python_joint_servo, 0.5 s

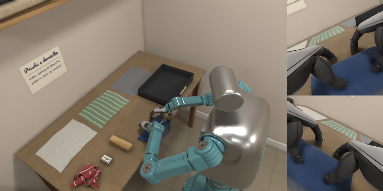R joints 40 25 -50 109 17 -70 63, 521 -50 824, 6 34 -94, 100 1 6, 70, tips 15 5 124, 21 90 126, 4 90 126. L joints 60 31 -74 106 21 -63 84, 529 39 823, 6 -34 -94, -100 -1 -6, 72, tips 15 -3 124, 21 -90 125, 4 -90 125. Torso joints 266. Base. Camera -8 806 2006, 43 -59 -68, -84 -55 -6
right.servo_j([0.703, 0.430, -0.870, 1.897, 0.295, -1.220, 1.091])
right.gripper.move(0.070)
right.move_thumb(0.015, 0.005, 0.124)
right.move_index(0.021, 0.090, 0.126)
right.move_middle(0.004, 0.090, 0.126)
left.servo_j([1.041, 0.542, -1.294, 1.851, 0.374, -1.108, 1.459])
left.gripper.move(0.072)
left.move_thumb(0.015, -0.003, 0.124)
left.move_index(0.021, -0.090, 0.125)
left.move_middle(0.004, -0.090, 0.125)
torso.move(0.266)
base.move(0.000, 0.000, 0.000)

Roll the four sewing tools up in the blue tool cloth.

right.servo_j([0.697, 0.428, -0.871, 1.874, 0.299, -1.203, 1.087])
right.move_thumb(0.015, 0.004, 0.124)
right.move_index(0.021, 0.089, 0.126)
right.move_middle(0.004, 0.089, 0.126)
left.servo_j([1.050, 0.537, -1.317, 1.828, 0.378, -1.090, 1.469])
left.gripper.move(0.071)
left.move_thumb(0.015, -0.004, 0.124)
torso.move(0.267)
